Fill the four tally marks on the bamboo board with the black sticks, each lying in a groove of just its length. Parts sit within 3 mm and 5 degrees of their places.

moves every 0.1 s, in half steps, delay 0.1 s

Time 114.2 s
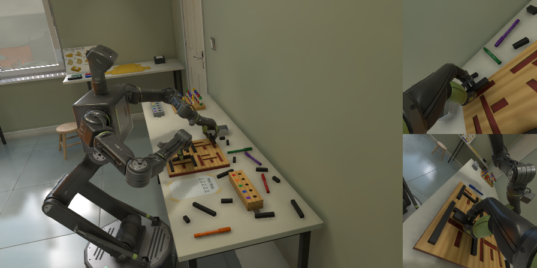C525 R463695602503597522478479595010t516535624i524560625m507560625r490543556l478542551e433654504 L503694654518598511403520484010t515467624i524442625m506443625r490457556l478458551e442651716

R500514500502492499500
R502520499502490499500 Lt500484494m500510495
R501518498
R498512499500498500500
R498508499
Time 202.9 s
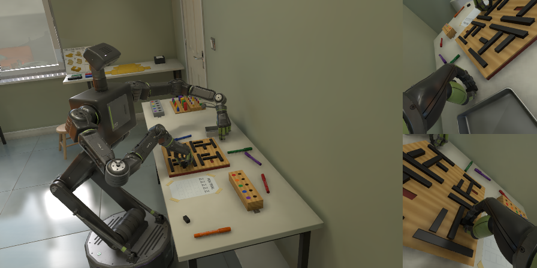C525 R466701595502600501599498517010t515533624i523558625m506559625r490543556l478542551e407664522 L516704675500600498492502600011t515465624i524440625m507439625r490460564l479461558e451643731

Rt503512496i499492497m500495498 L498496499i499509497m499508497r500500497l501500497
R498500499t501504499i500497499m500498499 L498488499
Rt500499500i500501500m500501500 L498478499500502500500r500500497
R498500499t500497500i500503500m500503500 L490472494500506500500i498509497r500499497l500500498
R498498499t500495500i500505500m500505500 L480468489499510498500
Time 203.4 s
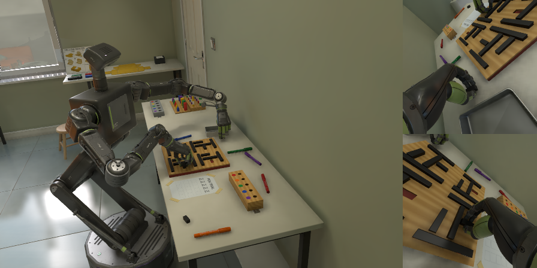C525 R466701595502600501599498517012t515532624i524559626m507560625r490543556l478542551e407664522 L516702675500600498493502600010t515465624i524440625m506440625r490460560l479461555e451642732

R498488499i499504500 L470466481497520497500
R498476494t500494500i499506500m500505500r500500501l500500501 L460464475495530497500r500499498l500499498
R501466479500498500500i500505500m500504500r500497503 L450466470496534499500
R502466460500496500500r500498506l501498505 L446468467496536499500
R505470432500492500500r500500505l501499503 L445468463493536498500t501484494r499499499l500499499
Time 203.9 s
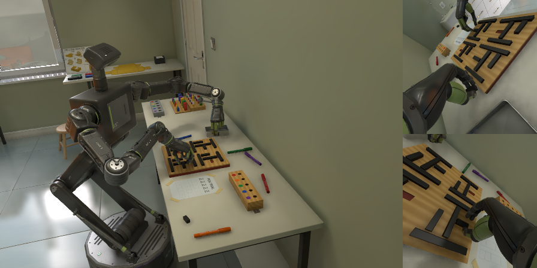C525 R466696593502600501598498518026t515526624i523567625m507567625r490541558l478541552e407662521 L506693669501600495517505598010t515465624i524440625m506440625r490458557l479460552e450641733

R506474407499488498500r500500503l501497504 L445468463493536498500
R507480395499488498500r500500502l501498503 L443472464494536500500
R506484391500488500500r500500502e434462447 L443476464494536502500
R508488390500490500500r500500502e436466455 L443482464494536502500
R508492390500490500500r500500502l500501501e439472465 L443488464494536500500e512498491
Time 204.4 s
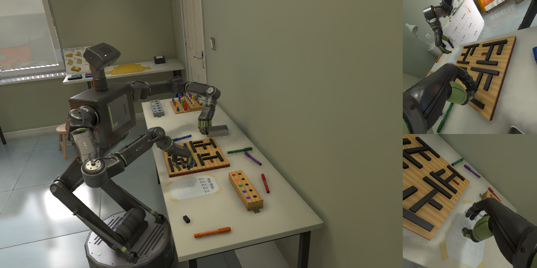C525 R468690566502600500596498528027t515525624i523568625m507568625r490541563l479538558e392654506 L491686659500599489549510587010t515465624i523440625m506440625r490458556l478459551e451640732

R507496388500488500500e445476471 L440496462494534500500
R507496388500488500500r500500502l500501501 L440500462494534502500
R507498388500488500500r500499501l500500501 L440506462495536503500
R507498388499488498500 L440508462495536503500
R508500390499488498500 L440512462493536504500
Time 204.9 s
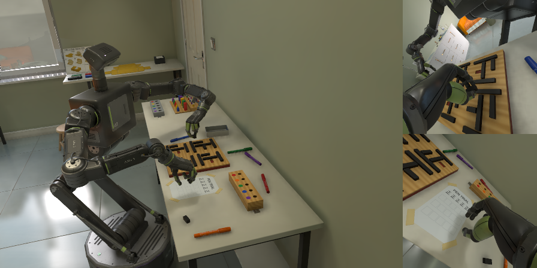C525 R471690536501600501592498538027t515525624i523568625m507568625r490540566l479539559e379647499 L475687648494599484575514565010t515465624i523440625m506440625r490458556l478459551e454642728

R506500393500488500500 L443512464492536502500
R506500391498488501500 L443514464494536502500
R506500393498488499500 L445516465495534503500
R508504405498488499500 L453516471495530505500
R505506420500490500500 L463514479497526503500e516512469
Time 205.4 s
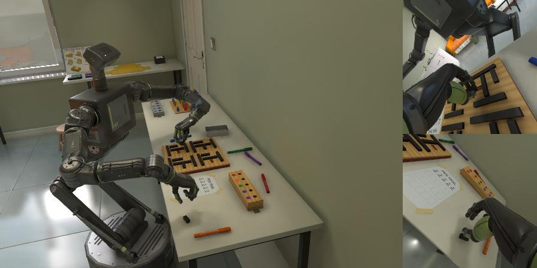C525 R473690506502600501588498548027t515525624i523568625m507568625r490540566l479539559e378647499 L460691638486597482591520536010t515465624i523440625m506440625r490458556l478459551e460648720

R505508441500494500500 L473514484498518501500e512508476
R502510462498498499500 L480514489498508501500e507506486
R500506484 L486508495e502504493
R499500496 Le499504498
L499498502500500500500
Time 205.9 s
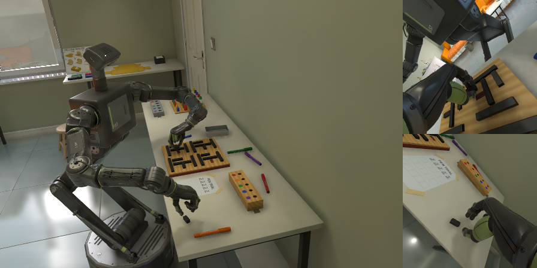C525 R474693495502600501586498552027t515525624i523568625m507568625r490540566l479539559e383647501 L454694634483597483594521525010t515465624i523440625m506440625r490458556l478459551e462650714

hold
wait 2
L501498502
R499496504 L501500502
hold
hold
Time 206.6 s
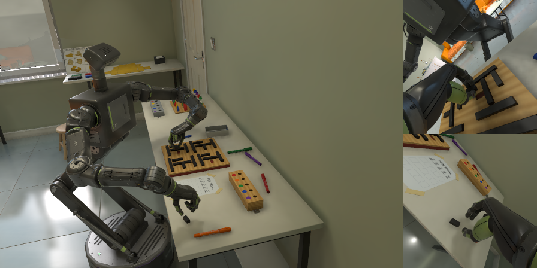C525 R474693495502600501586498551027t515525624i523568625m507568625r490540566l479539559e383647501 L455694635483597483594521525010t515465624i523440625m506440625r490458556l478459551e462650714

hold
R494510510500498500500 L506504507498504501500
R491522519 L513508511499506502500t501485495i498510497m500508496r500499499l500499500
R490528523 L511512510499504502500
R491528519 L503514505
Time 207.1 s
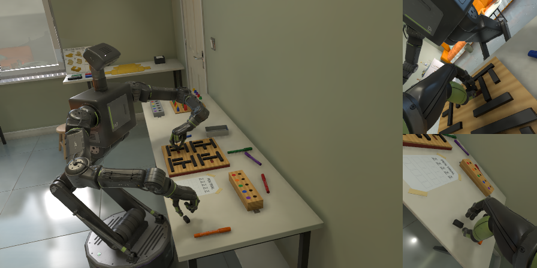C525 R473696497502600501585498552027t515525624i523568625m507568625r490540566l479539559e382649500 L457696636481597482595522523010t515465624i523440625m506440625r490457556l478459551e462651714

R493530512e494506500 L499514502
R497534505 L498512501
R501530502 L498508501
R499524502500498500500 L499504502
R498512501 L499502502
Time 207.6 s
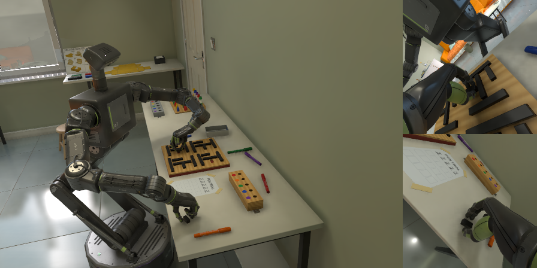C525 R473705499502600501585498552027t515525624i523568625m507568625r490540566l479539559e380651501 L457699636481597482595523522010t514465624i523441625m506440625r490457556l478458551e462652714

hold
hold
hold
R499496502 L497500505
R499492502t499504500i500495500m500495500 L498500507502500501500
Rt500504500 L499502502515500502500t503484495i499509497
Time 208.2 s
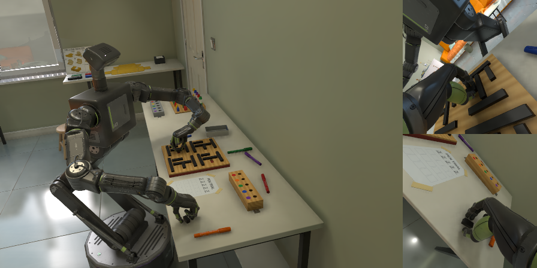C525 R473706499502600501585498553027t515526624i523568625m507568625r490540566l479539559e381652501 L457700636481597482595522522010t513465624i523441625m506440625r490457556l478458551e462652714

Rt500504500i500495500m500495500 L499502498525500502500
R498496501t500504500i500495500m500495500 L501502498520500497500
Ri500495500m500495500 L504504501510500491500
Rt500504500i500495500m500495500 L501504502506500482500
Rt500502500i500494500m500494500 L494504502506500476500
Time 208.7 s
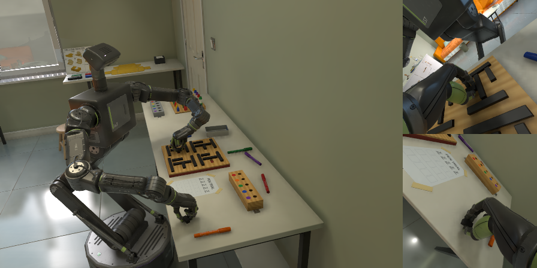C525 R473705499502600501585498553014t515531624i523560626m507560625r490540566l479539559e380652501 L457700636483598495595518525010t514464624i523440626m506439625r490457556l478458551e464652710

Ri500498499m499498499 L494504502504500478500
Rt501510497i499496498m499496498r500501499l500501499 L496502501505500486500
Rt502517494i499494497m499495496r500500497l501500497 L497502503502500493500
Rt502519493i499493497m500493496l501501497 Lt504485495m500509496
Rt502517494i498491497m500492496r500500497
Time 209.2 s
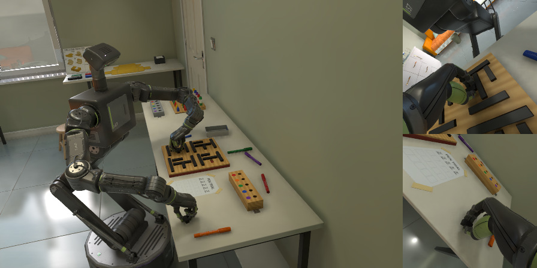C525 R473705499502600501585498553011t515532624i524558625m506558625r490540565l479539558e380652501 L457700636498600500597502525010t514464624i523440626m506439625r490457556l478458551e465650710

Rt501516495r500500497l501501498
R499496502l500500498 Lt503489496i499508497m499507497
R499488502r500500497l500500498 L501500502t501496499i500503499m500502499
R499478504 Lt500501500i500499500m500499500
R503466518500502500500i499491497r500501497l500501498 Lt500503500i500497500m500497500
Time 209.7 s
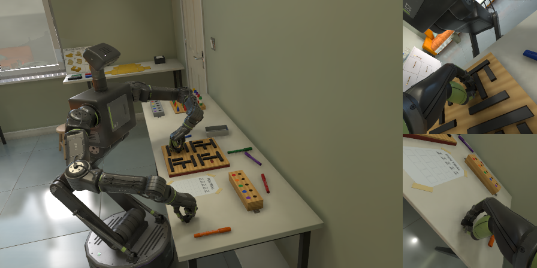C525 R472704499502600501585498553010t515533624i523558625m507558625r490540561l479540554e380651501 L457700636498600500597502525011t515465624i524440625m507439625r490457556l478458551e465650710

R509458533499504498500 L499498504t500504500i499496500m500496500
R516452558499506496500 L499488504e502488501
R520450582500506494500m499492497r500501498l500501498 L501478502500498500500t500507500i500494500m500495500r500501501l500500501
R521450596500508494500 L503474505500492500500i500496500m500498500r500502503l501502503
R523454600500510494500 L505476509500486500500i501497500m500498500r501503505l501503504
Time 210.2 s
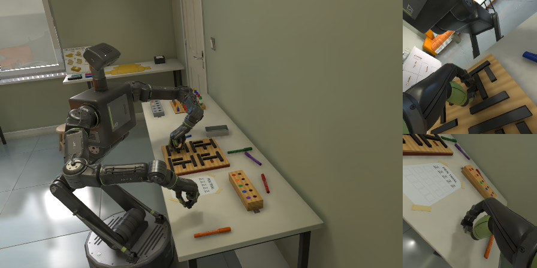C525 R476694511504600501587496550010t515533624i524557625m507558625r490541557l478541552e379648500 L457698636498600500597502526021t514470624i523435626m507434625r490457556l478458551e465648710

R524462605500508494500r499501499e522490504 L507478512500478500500r500501506l501501503
R524474605500508494500 L510478516500470500500r500501504l500500502
R527484607498510494500 L511480520500466500500l500500502
R527494609498510494500 L511482520500464500500r500500502
R525498609500508492500 L514484521499464498500r500500502l500500502
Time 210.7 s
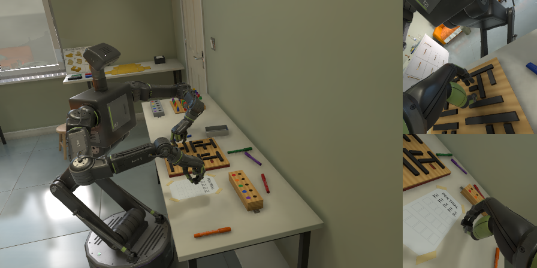C525 R483685539510599499590491542010t515533624i524557625m506558625r490542556l478542551e386647502 L459692640499600500588501547027t514474624i524432626m507432625r490460563l478460556e461645718

R525498609500508492500 L514484523499464498500r500500502l501500502
R525500607498510494500 L515486525500462500500r500500502
R525500607498510494500 L515488525500462500500l501500502
R527504607498508494500e566516555 L517490526500464500500
R527510607498508492500e565518563 L517492526500464500500
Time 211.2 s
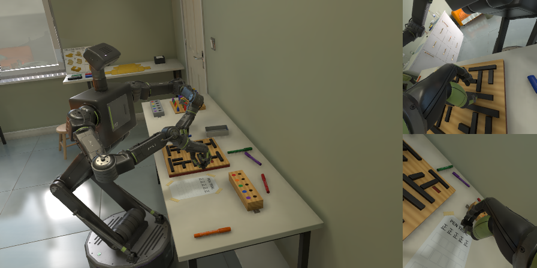C525 R491685568516599497593486534010t515533624i524557625m506558625r490542556l478542551e403652512 L464689646499600499566501575027t514474624i524432626m507432625r490460566l479461558e453641730

R525516603498510492500e560522569 L517494524500464500500
R523522601498510494500 L517496524500464500500
R520524590498508494500 L515496527502464499500
R516522576498506494500 L517496526501464498500
R512522553499504496500 L517496524499464498500
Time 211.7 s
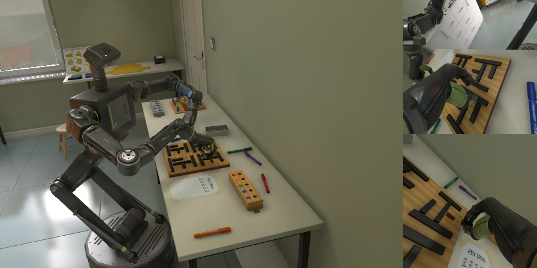C525 R498691596521597493594481527010t515533624i524557625m506558625r490542556l478542551e419658532 L469688653499600499537501593027t514474624i524432626m507432625r490460566l479461559e444637739

R507520533 L517498524500464500500
R502510514 L517498524500464500500
R499502502501500498500 L517498524502462499500
L515496525502462499500
L515498527500464500500
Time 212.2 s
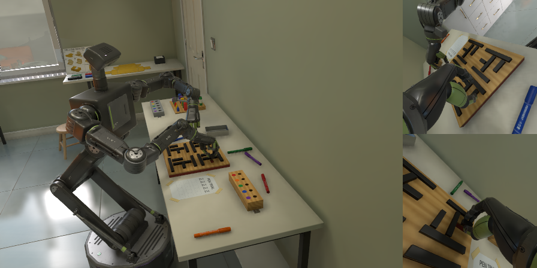C525 R501695605523597493595479525010t515533624i524557625m506558625r490542556l478542551e422661539 L474688661500600499503501600027t514474624i524432626m507432625r490460566l479461559e435633745

L517498526500464500500
L517498526500464500500
L517498524500464500500
L517498524502464499500
L517496526502464499500
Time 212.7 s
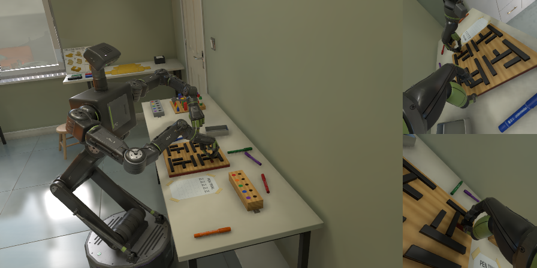C525 R501695605523597493594479525010t515533624i524557625m506558625r490542556l478542551e421661539 L479688668500600499469501595027t514474624i524432626m507432625r490460566l479461559e428630749

L517496526499464498500
L517498524500464500500
L515498525502464499500
L514498521502468499500
L513498519500474500500
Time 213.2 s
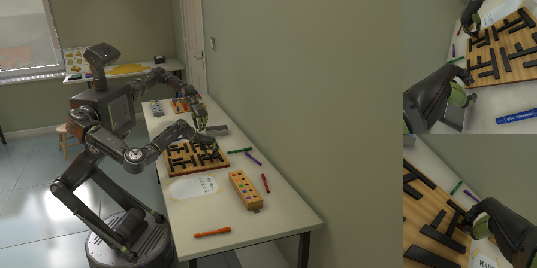C525 R501695605523597493594479525010t515533624i524557625m506558625r490542556l478542551e421661539 L485688675500600500438500579027t514474624i524432626m507432625r490460566l479461559e423627751

L513498517500482500500
L510498516500488500500
L505496509
hold
L498498501
